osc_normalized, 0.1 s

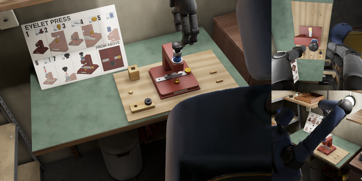R 594 149 298, 0 1 -100, -94 -34 0, 69, tips 0 -46 176, 15 45 178, -15 45 178. Base. Camera -296 183 932, 68 13 -72, 9 -99 -9

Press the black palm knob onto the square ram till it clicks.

[-0.033, -0.077, 0.036, 0.000, 0.000, 0.000, 0.09, 0.000, 0.000, 0.000, 0.000, 0.000, 0.000, 0.000, 0.000, 0.000, 0.000, 0.000, 0.000]
